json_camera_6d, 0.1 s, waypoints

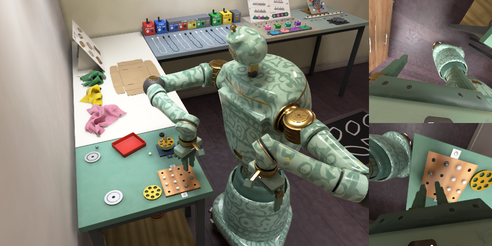R 17 173 1217, 3 80 60, -70 45 -56, 23. L 262 238 994, 11 78 62, -50 -50 71, 110. Base. Camera 924, -4 -81 -59
{"right": {"position": [0.017, 0.173, 1.217], "rotation": [0.714, 0.401, -0.574, -0.700, 0.445, -0.559], "gripper": 0.023}, "left": {"position": [0.262, 0.238, 0.994], "rotation": [-0.860, 0.389, -0.330, -0.498, -0.497, 0.711], "gripper": 0.110}, "base": [0.000, 0.000, 0.000]}

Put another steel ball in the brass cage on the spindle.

{"right": {"position": [0.031, 0.195, 1.209], "rotation": [0.720, 0.392, -0.573, -0.693, 0.445, -0.567], "gripper": 0.023}, "left": {"position": [0.263, 0.238, 0.995], "rotation": [-0.862, 0.377, -0.339, -0.498, -0.501, 0.708], "gripper": 0.110}, "base": [0.000, 0.000, 0.000]}
